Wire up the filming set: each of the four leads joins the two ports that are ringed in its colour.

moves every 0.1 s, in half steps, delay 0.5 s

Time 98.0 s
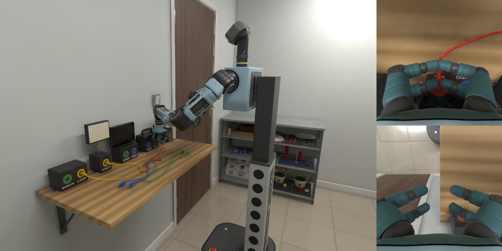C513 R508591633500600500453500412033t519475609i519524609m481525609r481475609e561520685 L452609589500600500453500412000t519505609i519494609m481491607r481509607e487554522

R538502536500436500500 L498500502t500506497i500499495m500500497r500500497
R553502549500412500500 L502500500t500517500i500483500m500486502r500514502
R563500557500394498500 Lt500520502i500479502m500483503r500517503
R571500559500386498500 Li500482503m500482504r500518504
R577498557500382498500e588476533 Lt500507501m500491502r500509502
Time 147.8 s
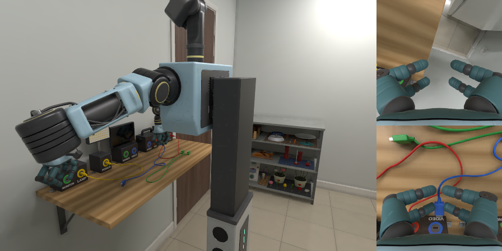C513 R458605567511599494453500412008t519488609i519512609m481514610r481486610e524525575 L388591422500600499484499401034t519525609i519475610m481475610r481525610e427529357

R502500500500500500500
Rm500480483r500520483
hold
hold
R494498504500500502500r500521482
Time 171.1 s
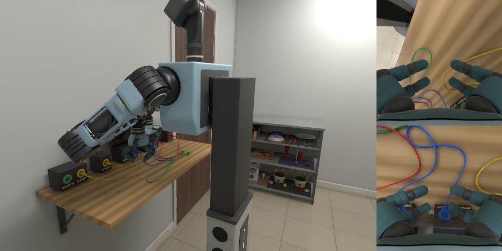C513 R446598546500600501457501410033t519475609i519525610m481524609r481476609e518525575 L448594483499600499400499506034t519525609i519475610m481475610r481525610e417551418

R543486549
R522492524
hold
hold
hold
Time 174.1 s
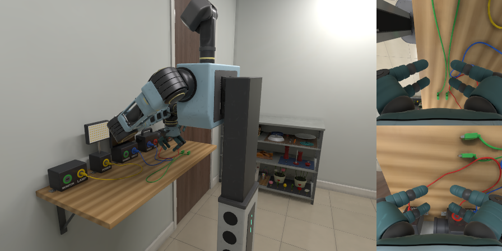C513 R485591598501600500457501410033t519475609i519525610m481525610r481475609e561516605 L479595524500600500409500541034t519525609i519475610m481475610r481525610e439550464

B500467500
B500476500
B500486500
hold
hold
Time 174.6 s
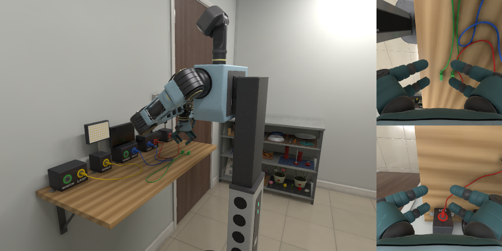C513 R500592623500600500457500410033t519475609i519525610m481525610r481475609e574516629 L493595549500600500409500541034t519525609i519475610m481475610r481525610e453550487

hold
hold
hold
hold
hold
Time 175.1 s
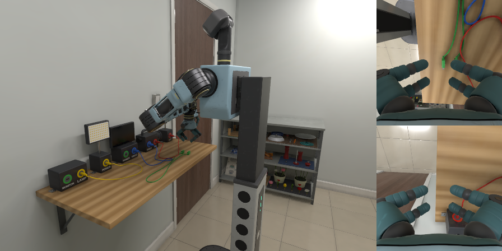C513 R504591631500600500457500410033t519475609i519525610m481525610r481475609e577516635 L497595557500600500409500541034t519525609i519475610m481475610r481525610e456550492

hold
L500510496
L500522500
L500542504
L498556508
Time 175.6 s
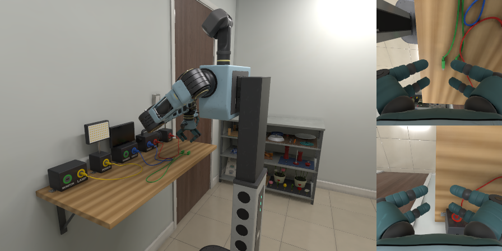C513 R504592631500600500457500410033t519475609i519525610m481525610r481475609e577516635 L497595557500600500409500541034t519525609i519475610m481475610r481525610e456550493

L496556506
L498546504
L498528500
L500514500
hold
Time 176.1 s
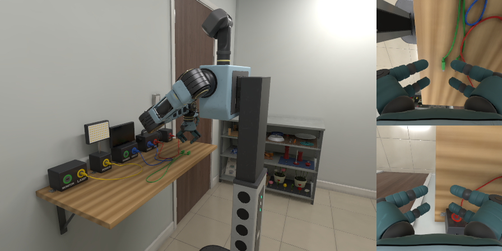C513 R504591630501600500457500410033t519475609i519525610m481525610r481475609e577516635 L497599557500600499409500541034t519525609i519475610m481475610r481525610e457551493

hold
hold
hold
L500502498500500502500t500495499i500509499m500504499r500495499
L498506498496500502500
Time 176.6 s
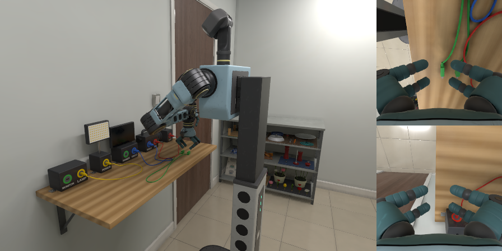C513 R504591630501600500457500410033t519475609i519525610m481525610r481475609e577516635 L497606558500600500409500541034t519525609i519475610m481475610r481525610e458552492

L496514500492500504500t500495500i500506500
L496520502488498506500t500495500i500504500m500505500r500495500
L494524502486498506500t500495500m500505500r500495500
L494526502488498506500t500498500i500501499m500503500r500498500
L496530500490500506500t500497498i500506496m500505497r500495497
L498532498494500504500t500499500i500501500m500501500r500499500
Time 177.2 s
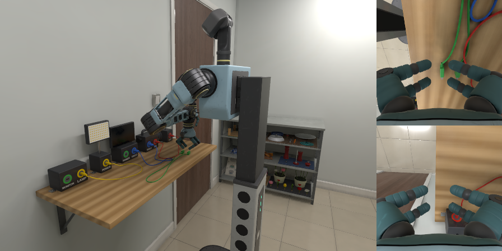C513 R504591630501600500457500410033t519475609i519525610m481525610r481475609e577516635 L496607559499600498409500541022t519521609i519482609m481478609r481521609e459552493

L500530498t500497498i500505497m500505497r500495497
L504526496t500500501i500498501m500500501r500500501
L512518494i500498501
L520510490
L530504484m500499501r500501501
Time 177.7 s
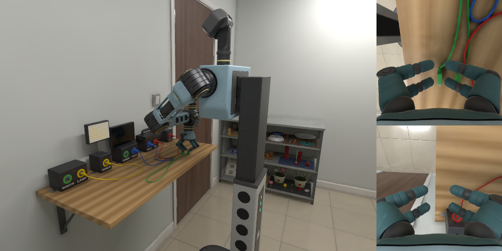C513 R504591631501600500457500410033t519475609i519525610m481525610r481475609e577516635 L495613559496599490408500540013t519516608i519486607m481484608r481516608e462552497

L534502482
L534500482
L528500486
hold
hold
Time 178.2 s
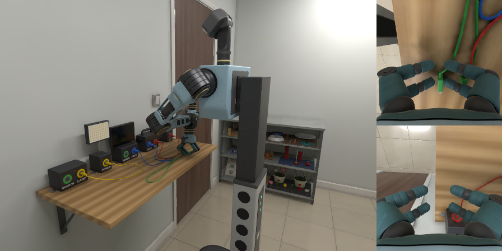C513 R504591630501600500457500410033t519475609i519525610m481525610r481475609e577516635 L497617558495599489408500540015t519516609i519485609m481484609r481516608e464554497

hold
hold
L502492496t500503500i500497500m500497500r500503500
L502484496
L500470496504506498500
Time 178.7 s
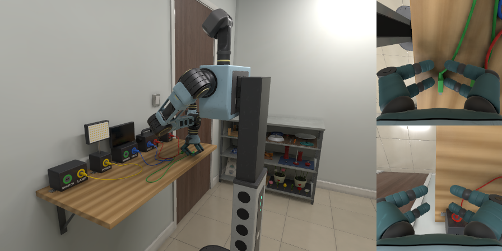C513 R504591630501600500457500410033t519475609i519525610m481525610r481475609e577516635 L502617556495599490408500540015t519516609i519485609m481484609r481516609e465555497

L500460496510514496500
L500458498516520492500
L500462498518522490500
L498474498514518492500
hold
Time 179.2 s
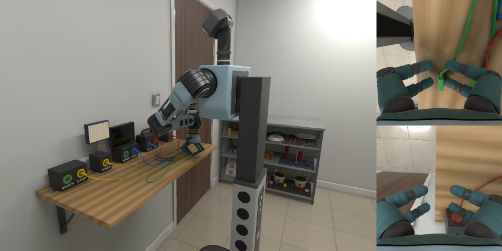C513 R504591630501600500457500410033t519475609i519525610m481525610r481475609e577516635 L502615556495599490409500540020t519518609i519482609m481482609r481518609e464555497

L500494498
hold
hold
hold
L502504496502498510500t500497500i500503500m500504500r500496500
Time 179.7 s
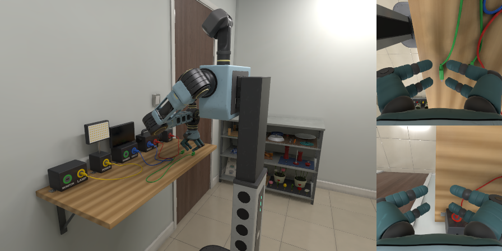C513 R504591630501600500457500410033t519475609i519525610m481525610r481475609e577516635 L502609556500600500414500551021t519518609i519482609m481481609r481519609e460553493

L504508496504496518500t500496498i500507497m500507497r500494497
L506514496506494528500t500497500i500503500m500503500r500497500
L506514496506492532500t500495497i500508496m500508496r500492496e516494532
L506516496506492534500t500501501i500499501m500499501r500501501e513484542
L506516496506494536500t500501501e513476550
L504518496506496534500t500502502r500503503e515472552
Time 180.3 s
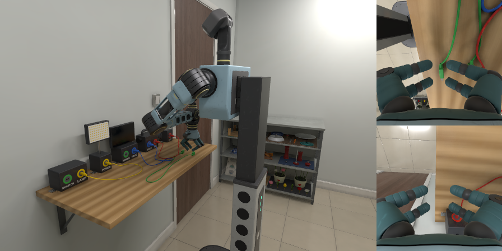C513 R504591630501600500457500410033t519475609i519525610m481525610r481475609e577516635 L502609556498600500414498551019t519517609i519483609m481483609r481517609e460553494

L504516496506496532500i500498502e517470550
L502510496504496522500i500499501m500499501e514478538
hold
hold
L500500496500500502500
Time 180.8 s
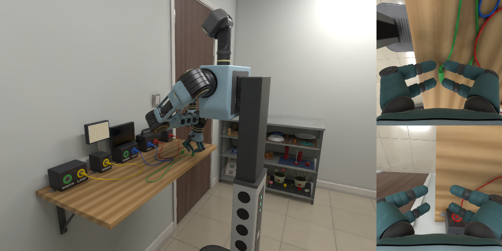C513 R504591631501600500457500410033t519475609i519525610m481525610r481475609e577516635 L503612556476597503415477547013t519515608i519486608m481486608r481514608e463550501

hold
hold
L502506498
L502510498500502500500
L502510498
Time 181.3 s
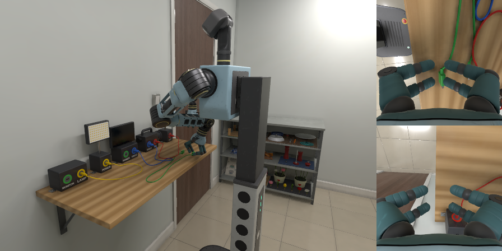C513 R504591630501600500457500410033t519475609i519525610m481525610r481475609e577516635 L503614556464593505417466545014t519515609i519485609m481485609r481515609e464547506

L498508498
L494506500
L492506502
L490506502500500502500
L488506502500500504500r500502504
L486506504502500504500r500503505
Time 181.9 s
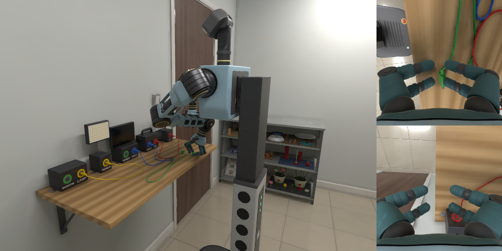C513 R504591630501600500457500410033t519475609i519525610m481525610r481475609e577516635 L503614556464593505418466545014t519515609i519485609m481485609r481515608e465547506

L486508504502500506500r500504505
L486510504500500502500r500504505
L488510502498500498500r500501503
L490508502492498488500
L492508502488498478500r500499501
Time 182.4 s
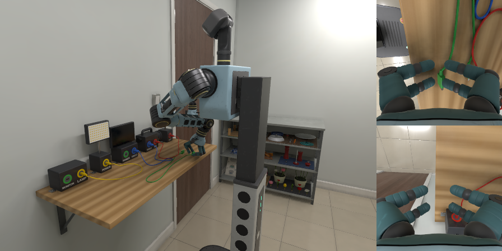C513 R504591630501600500457500410033t519475609i519525610m481525610r481475609e577516635 L502615557463593506418465545014t519515609i519485609m481485609r481513606e464547506

L494508500484496468500r500498500
L494508500482496462500r500498499
L496508500481494460500
L496508498481494460500r500497498
L500506498486496470500r500497498
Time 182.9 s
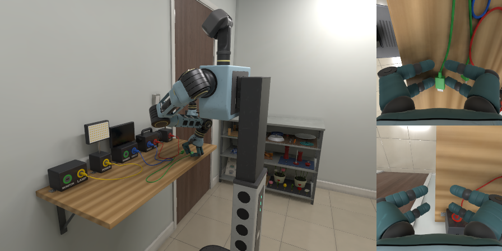C513 R504591631501600500457500410033t519475609i519525610m481525610r481475609e577516635 L499616558465594504417467545014t519515609i519485609m481485609r481518612e463547505

Lr500497498
hold
Lm500501500
Lm500502500
Lr500497499
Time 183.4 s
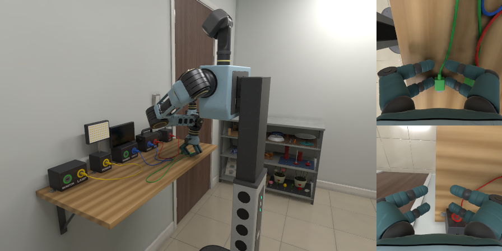C513 R504591630501600500457500410033t519475609i519525610m481525610r481475609e577516635 L499618558489599492411494545014t519515609i519485609m481484609r481516610e461548501

Lt500498500i500501500m500501500r500499499
Lt500496497i500506496m500507496r500493496
Lt500491493i500514490m500514490r500485490
Lt500487489i500519483m500521482r500479482
Lt500490492i500515487m500520483
Lt500496496i500506496m500517486r500482485
Lt500506505i500491509m500503502r500498502
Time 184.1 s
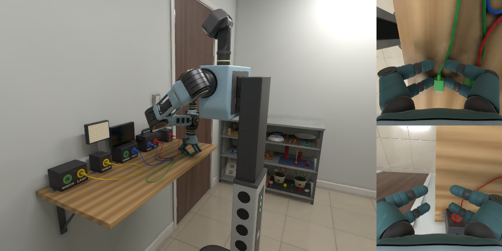C513 R504591630501600500457500410033t519475609i519525610m481525610r481475609e577516635 L499618558495599490410500544013t519515609i519485609m481484609r481516609e461548501

Li500490508r500497502
hold
Lm500505500r500495500
Li500498501
Lm500506499r500494499
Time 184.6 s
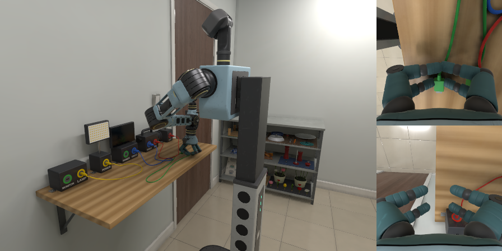C513 R504591630501600500457500410033t519475609i519525610m481525610r481475609e577516635 L499618558495599490410500544000t519507604i519497601m481486608r481514608e461548501

Lt500499500i500501501r500493499
L500504496m500507498r500493498
L498496496m500508498r500492498
L498484496m500508497r500492497
L490464494498496502500m500509496r500491496
L476444494498492502500
L450432489498482500500m500510494r500490494
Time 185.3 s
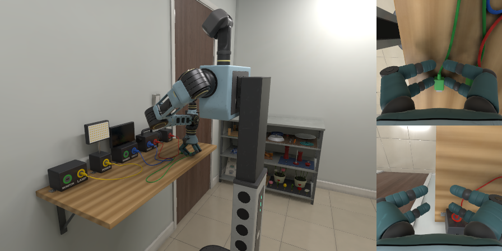C513 R504591630501600500457500410033t519475609i519525610m481525610r481475609e577516635 L499618558495599490410500545009t519512609i519488609m481485611r481515611e460548501

L422428483500470500500r500490493
L398434469500452500500m500510493r500489492
L381444452500432500500m500511492
L371458434500412500500r500488491
L365468422500398500500m500511491
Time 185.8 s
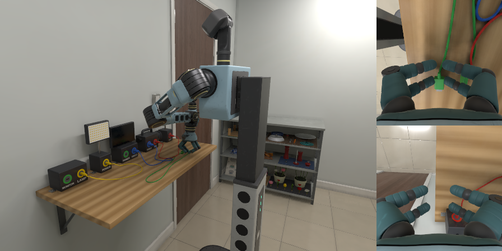C513 R504591631501600500457500410033t519475609i519525610m481525610r481475609e577516635 L496611558495599489409500541008t519512609i519488609m481485612r481515612e457545500

L361476414498390502500m500512491r500488490
L363482410498388502500r500487490
L369492408498392502500m500512490r500487489
L379504406498398502500m500513490
L389516407498408500500r500486489
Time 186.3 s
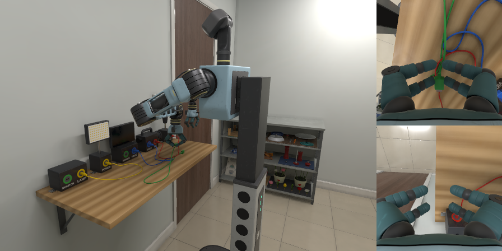C513 R504591631501600500457500410033t519475609i519525610m481525610r481475609e577516635 L473600549501599489400501496008t519512609i519488609m481485611r481515612e446541483

L399528411500418500500m500514490r500486489
L411536433500436502500m500514489r500486488
L425542459500456502500r500485488
L442540483500474502500
R502500500 L458534499m500515489r500485488
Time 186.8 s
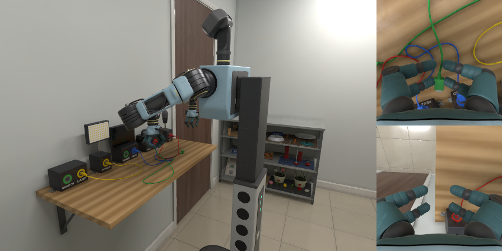C513 R504591630500600500457500410033t519475609i519525610m481525610r481475609e578516635 L448599532509599491427500431008t519512609i519488609m481485610r481515610e443539460

L476520504m500515488r500484487
L488510504
Lm500516488
Lr500483486
Lm500516487
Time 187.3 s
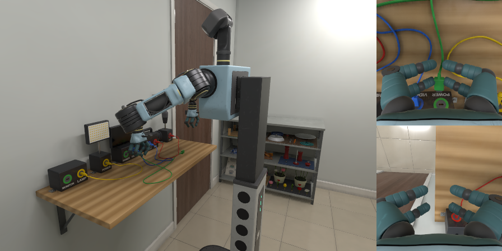C513 R504591630501600500457500410033t519475609i519525610m481525610r481475609e577516635 L433607524511599494452500412008t519512609i519488609m481486610r481514610e444540453

Lm500517487
Lr500483485
Lr500482485
Lm500518486
Lr500482485
Lr500481484
Lm500519485
hold
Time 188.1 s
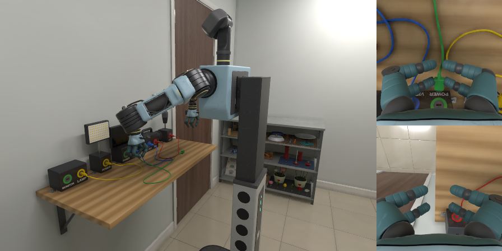C513 R504591630501600500457500410033t519475609i519525610m481525610r481475609e578516635 L432608525510599494452500412008t519512609i519488609m481486610r481514610e444540454

Lr500481483
Lm500520484r500480483
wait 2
L494500502502500502500r500479482
L486500506506500502500m500521483
L472502514512500504500
L464502520514500506500r500479481
L462502520512500506500m500521482r500478481
L466502518m500522482
L472500514r500478480
L480500512
L486498508502500502500m500522481
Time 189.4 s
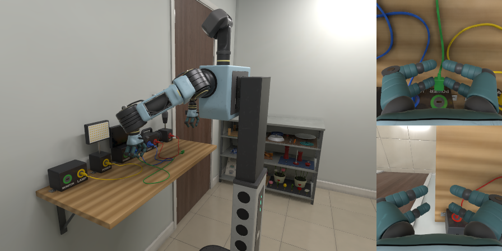C513 R504591630501600500457500410033t519475609i519525610m481525610r481475609e578516635 L428608527509600499452503412008t519512609i519488609m481486610r481514610e444540455

L490500504r500477479
L492498502m500523481
Lm500523480
hold
L496500502r500476478
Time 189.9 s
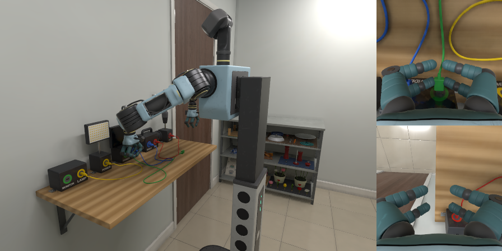C513 R504591630501600500457500410033t519475609i519525610m481525610r481475609e578516635 L423609530507600502452505412008t519512609i519488609m481486610r481514610e444540458

Lm500524479
hold
hold
hold
Lr500476477
hold
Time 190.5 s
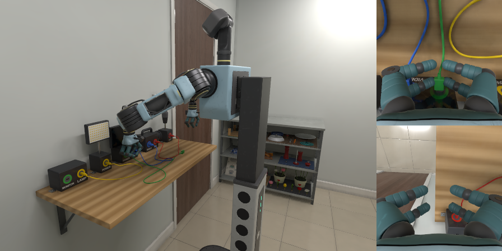C513 R504591630500600500457500410033t519475609i519525610m481525610r481475609e577516635 L422609530506600502452505412008t519512609i519488609m481486610r481514610e444540458

Lm500524478
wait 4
L494500502
L492500502
L490500504r500476476
L490498504
L490498506m500524477
L490498504
L490498504
hold
L490500504
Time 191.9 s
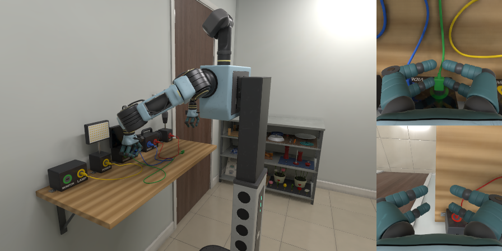C513 R504591630500600500457500410033t519475609i519525610m481525610r481475609e577516635 L422609530506600502452505412008t519512609i519488609m481486610r481514610e444540459

hold
hold
hold
L494498502t500506500i500494500m500519479r500481478
L496498500t500513501i500487500m500512482r500487482
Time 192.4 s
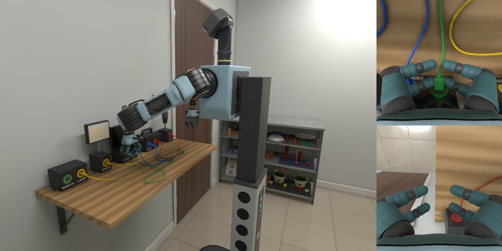C513 R504591630500600500457500410033t519475609i519525610m481525610r481475609e577516635 L421609531506600502452505412008t519512609i519488609m481486610r481514610e443540459

L500498500t500512500m500511483r500489483
L502498498m500509485r500491485
Lm500508488r500492488
Lm500507491r500493490
Lm500505493r500495493
L500490498m500504495r500496495
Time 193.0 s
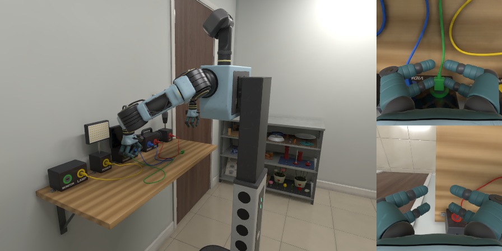C513 R504591630500600500457500410033t519475609i519525610m481525610r481475609e577516635 L421609531506600502452505412022t519520610i519481610m481486608r481514608e444540459

L504486496m500503496r500497496
L508478494m500501498r500499498
L524466486500500502500m500500499r500500499
L542456479498500504500m500496502r500503501
L570452473498508508500m500492505r500508505
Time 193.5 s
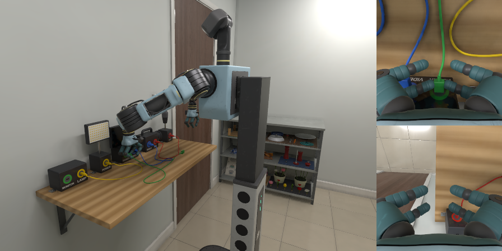C513 R504591631501600500457500410033t519475609i519525610m481525610r481475609e578516635 L421610531507600502452505412033t519525609i519475610m481485603r481515603e444540459

L598454477496518510500m500492506r500508506
L620466506498544508500m500493505r500507505
L632480540498570506500
L635490570498592502500e493510574
L637496588498604500500
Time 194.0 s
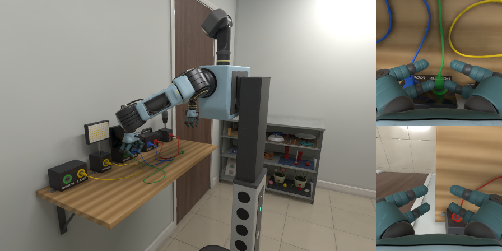C513 R504592631501600500457500410033t519475609i519525610m481525610r481475609e578516635 L425604529505600502452504412033t519525609i519475610m481483604r481516604e443538454

L637496596500610500500
L639498598500612498500
L637502594502610498500
L631508590502604498500
L617522581502594500500
